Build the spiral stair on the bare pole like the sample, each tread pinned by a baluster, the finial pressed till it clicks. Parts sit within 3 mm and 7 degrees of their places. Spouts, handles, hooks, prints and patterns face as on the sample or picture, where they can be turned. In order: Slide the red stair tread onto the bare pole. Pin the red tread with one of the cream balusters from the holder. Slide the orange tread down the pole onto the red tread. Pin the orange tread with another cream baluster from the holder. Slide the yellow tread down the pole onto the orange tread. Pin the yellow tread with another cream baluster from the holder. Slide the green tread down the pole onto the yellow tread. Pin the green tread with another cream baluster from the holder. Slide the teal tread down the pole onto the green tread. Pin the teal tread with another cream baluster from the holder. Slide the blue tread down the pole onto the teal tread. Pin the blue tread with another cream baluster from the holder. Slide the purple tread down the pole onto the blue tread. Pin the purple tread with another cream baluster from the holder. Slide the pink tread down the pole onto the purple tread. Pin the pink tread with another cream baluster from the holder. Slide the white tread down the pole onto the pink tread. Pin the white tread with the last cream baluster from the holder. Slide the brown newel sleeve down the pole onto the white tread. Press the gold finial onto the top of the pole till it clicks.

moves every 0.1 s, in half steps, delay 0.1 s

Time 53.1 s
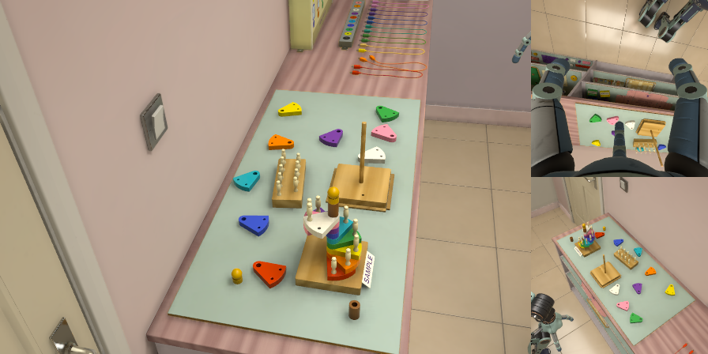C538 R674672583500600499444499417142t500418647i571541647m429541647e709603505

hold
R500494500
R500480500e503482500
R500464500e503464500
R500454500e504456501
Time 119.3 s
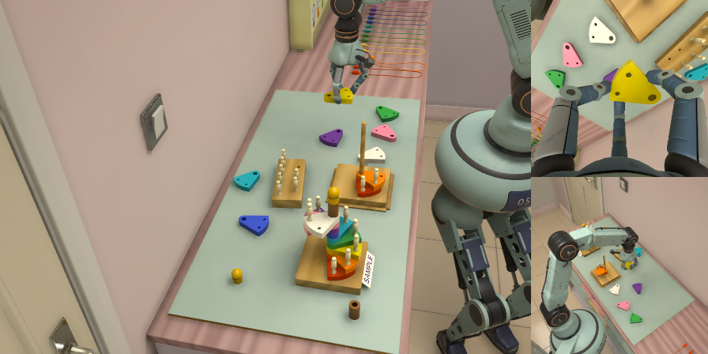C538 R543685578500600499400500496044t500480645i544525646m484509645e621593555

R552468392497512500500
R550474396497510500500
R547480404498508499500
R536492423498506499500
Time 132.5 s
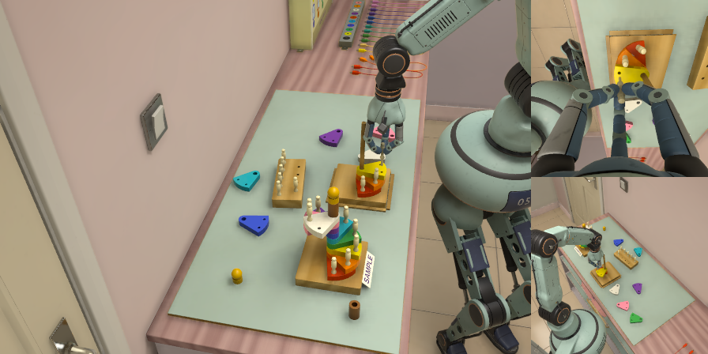C538 R561703536501600500430501572005t500491646i511506646m490505646e632591539

R500502497
R500512497502500501500
R503522497500500503500
R503524497
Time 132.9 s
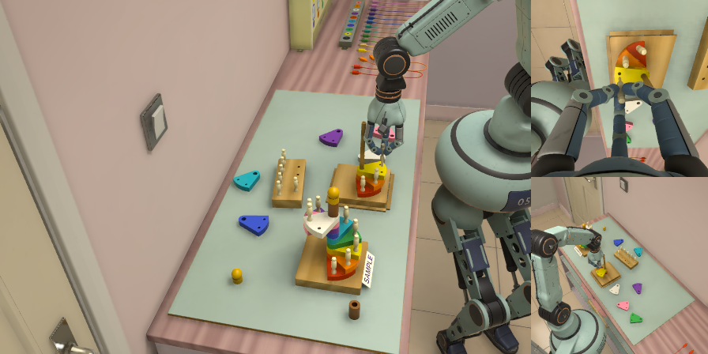C538 R561704535500600500430500572006t500491646i511507646m490506646e631591538

R500520500
R500518503
R500518503
R502518501
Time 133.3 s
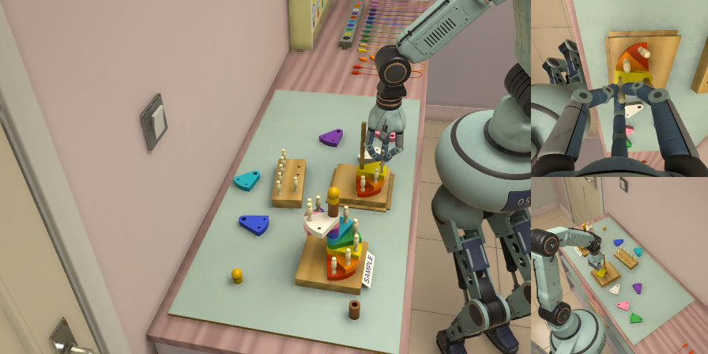C538 R561709535499600500430500572006t500491646i511507646m490506646e629592538

R502524501t500510495i485492491m516492490
R500524500t500511494i483491490m518491489
R500522500t500512493i482490488m520490487
R500522500
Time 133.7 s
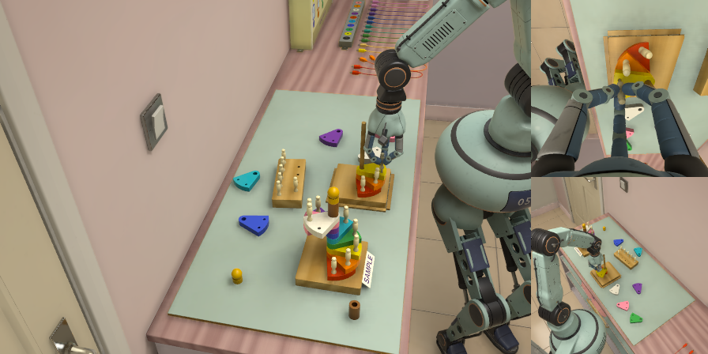C538 R561712536499600500430499572005t500492646i511507646m491506646e628593538

R501522498m519491488
R501520498t500513493i483490489m518489488
hold
hold
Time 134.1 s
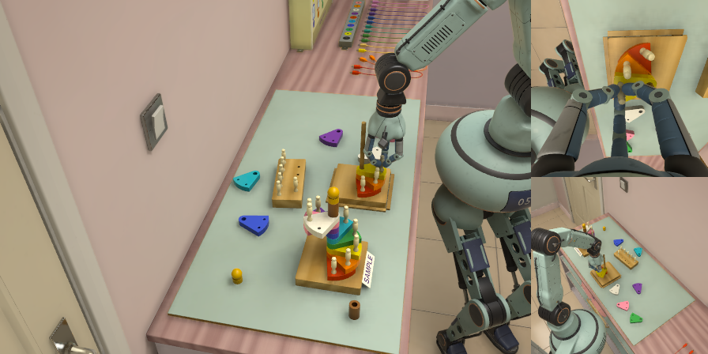C538 R562713535499600500430499572005t500492645i511506645m491505646e626593537

hold
R500512500t500516491i480488487m521488486
R500514500t500519489i477487484m525487483
Rt500519488i476486483m525486482
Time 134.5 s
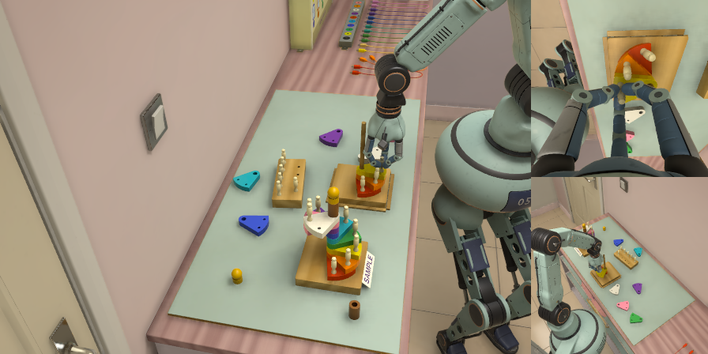C538 R561714535499600500430499572005t500492645i511506645m491505646e626593537

hold
Rm525486481
hold
Rt500514492i481489488m520489487
Rt500505498i493496497m507496497
Rt500499500i501500500m499500500
Rt500497500i503501500m497501500
Rt500495500i504502500m496502500
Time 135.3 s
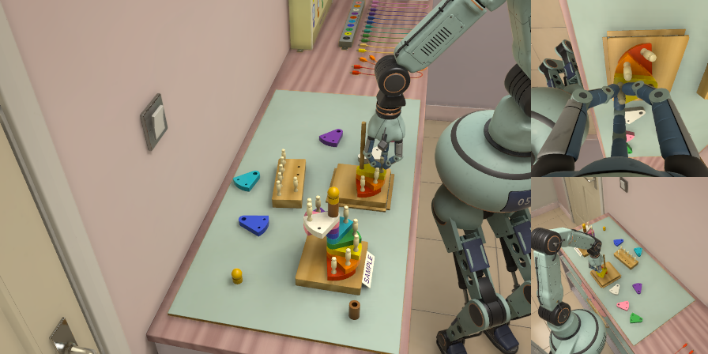C538 R562715535499600500430499572007t500491646i512507646m490506646e626594537

Rt500490500i506504500m494504500
hold
Rt500495501i502501501
hold
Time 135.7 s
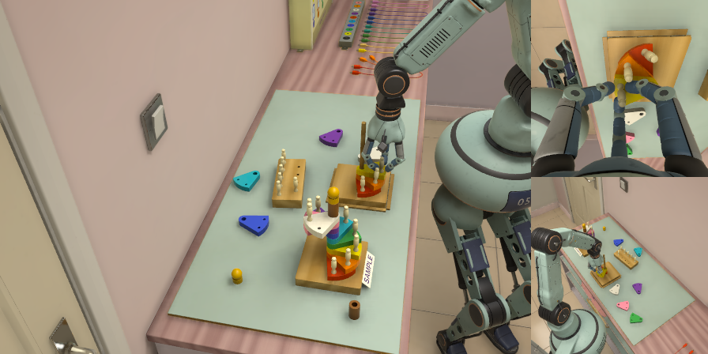C538 R562716535499600500430500572021t500482646i517510646m484509646e625594537

Ri499500501
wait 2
R500484500t500488500i510506500m490506501
R500466500t500486500i511507500m489507501
R506450500
